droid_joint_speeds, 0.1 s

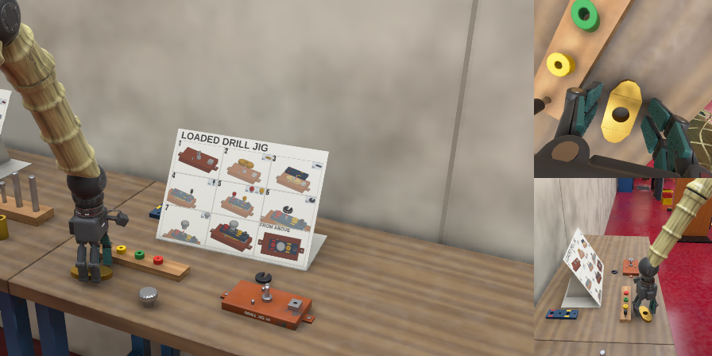R joints 150 6 -9 122 -2 -27 -100, 610 -330 24, 0 0 -100, -100 0 0, 70. Torso joints 550. Base. Camera -684 -875 875, 91 10 -41, 11 -99 2

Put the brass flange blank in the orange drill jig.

[-0.01, 0.01, 0.00, -0.01, 0.00, 0.01, 0.00, 0.38, 0.000, 0.000, 0.000, 0.00]
